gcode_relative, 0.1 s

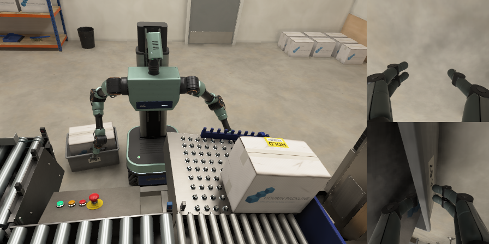R 11 -473 159, -23 -40 -89, 94 14 -31, 17, tips 0 -18 146, 12 17 146, -12 17 146. L 48 583 103, -18 -2 -98, 43 -90 -6, 79, tips 0 49 145, 12 -47 147, -12 -47 147. Camera 1452 -63 1613, -77 15 -62, 14 99 7

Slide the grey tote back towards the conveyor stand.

T1 G91 G1 X0.0 Y0.0 Z0.0 A0.0 B0.0 C0.0 S8.3
T2 G91 G1 X0.0 Y0.0 Z0.0 A0.0 B0.0 C0.0 S79.4
